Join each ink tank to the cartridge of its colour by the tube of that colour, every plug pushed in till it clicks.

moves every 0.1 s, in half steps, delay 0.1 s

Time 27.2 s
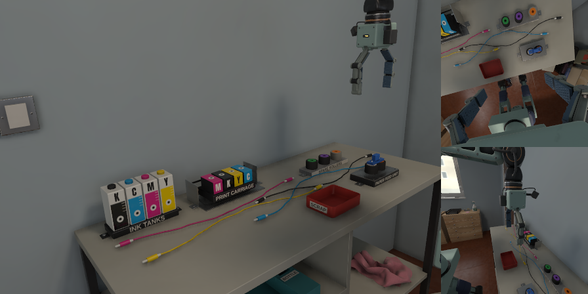C517 R610539504500600500581499558138e638465420

hold
B500501500
B500503500
B500507500
B500511500
B499514500
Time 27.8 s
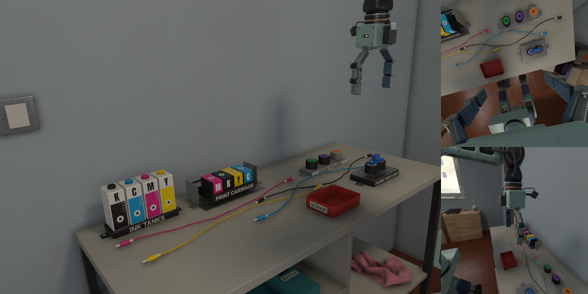C517 R609539503500600500581500558138e637465419

B499517500
B499520500
B500523500
B500525500
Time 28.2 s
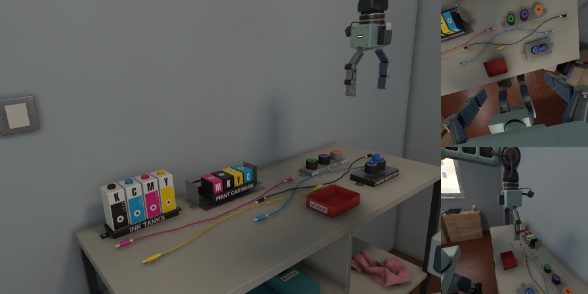C517 R603539498500600500581500558138e631465415

B499528500
B499531500
B499532501
B499534501
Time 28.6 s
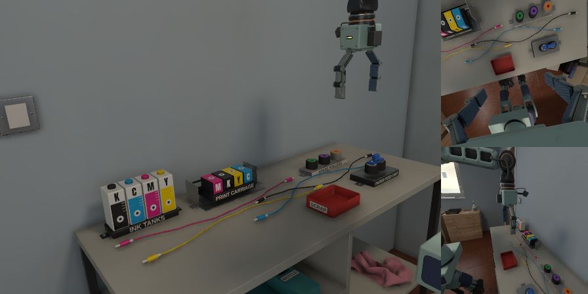C517 R594539491500600500581500558138e622465407

B499536500
B499538500
B499538500
B499538500
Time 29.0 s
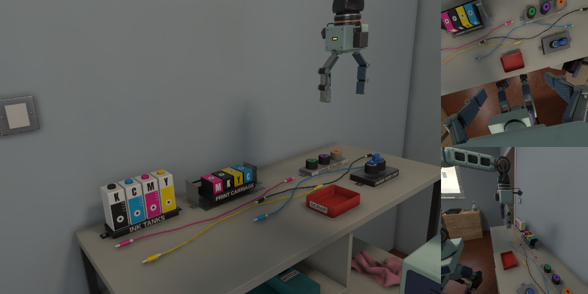C517 R581539482500600500581500558138e609465398

B499539500
B498540500
B498539500
B499538500
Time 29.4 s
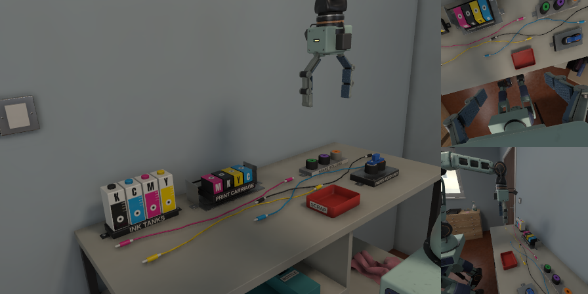C517 R568539471500600500581499558138e596465388

B499537500
B499536501
B499535501
B499533500
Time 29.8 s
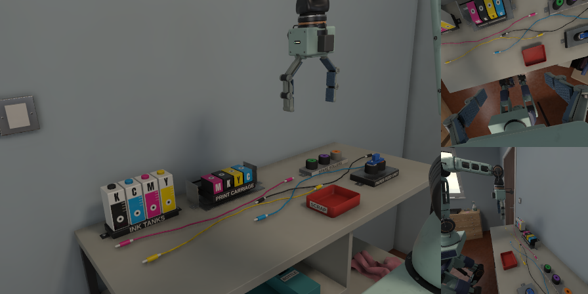C517 R555539461500600500581499559138e583465378

B499531500
B499529500
B499527500
B499524500
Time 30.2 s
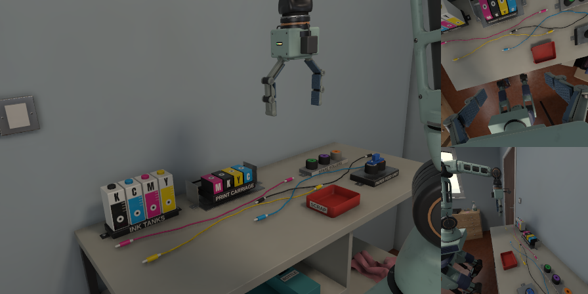C517 R544539453500600500581499559138e572465369

B500520500
B500518500
B500514500
B499511500
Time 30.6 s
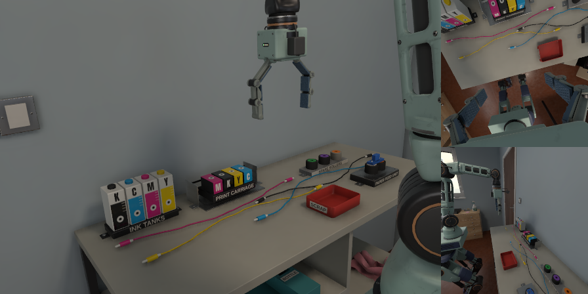C517 R536539447500600500581499559138e565465364

B499508500
B500505500
hold
hold
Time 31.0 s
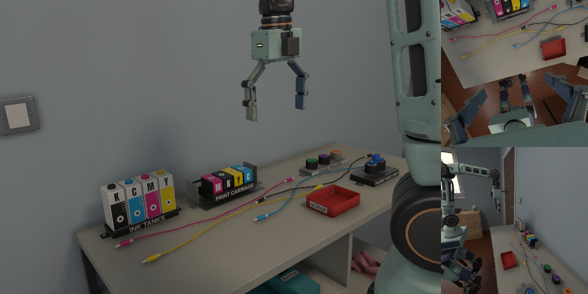C517 R533539445500600501581499559138e562465361

hold
hold
hold
R489508498500494500460
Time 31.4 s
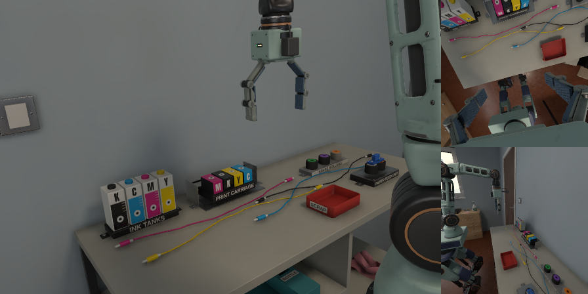C517 R533539445500600500581499559138e562465361

R474518493501486503460
R451534488501472503460
R431546485501462506460
R416558480501454506460
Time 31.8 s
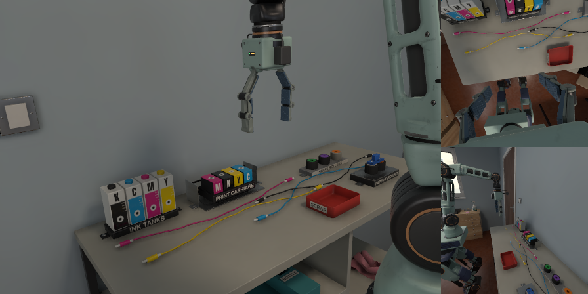C517 R526545443499600501571501570111e560465361

R411560479501450506460
R407564479500446507460
R405564478500446507460
R405564478502448508466
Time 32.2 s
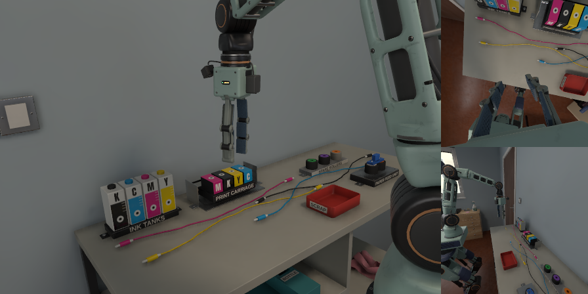C517 R506558439495600499540503592053e552466364

R407564479502448508500
R407566479502446508500
R409568480502446508500
R414570479502448508500
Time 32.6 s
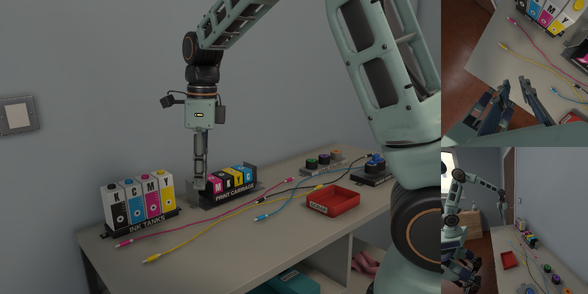C517 R486573434491599497500503600026e541470368

R417574481500448507500
R421578483500448507500e441538529
R427580484501450510500e444540528
R439568485502456508500
